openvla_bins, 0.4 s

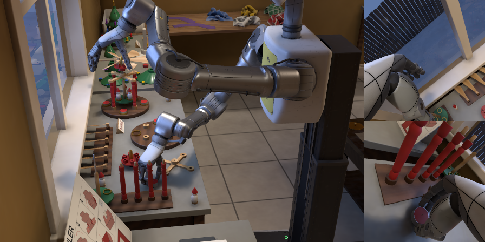R -114 232 1698, 2 88 47, -68 36 -65, 34, tips 14 23 134, 25 74 136, 7 73 136, -11 44 71. L -242 -192 1504, 2 89 46, 100 -3 2, 104, tips 9 10 133, 25 -112 135, 6 -113 135, -11 -113 131. Base. Camera 1015, -2 -89 -47

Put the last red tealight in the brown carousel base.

128 122 126 128 128 128 43 128 133 127 128 125 127 127 126 127 128 128 125 128 128 128 128 128 128 255 128 128 128 128 128 128 128 128 128 128 128 128 128 128 128
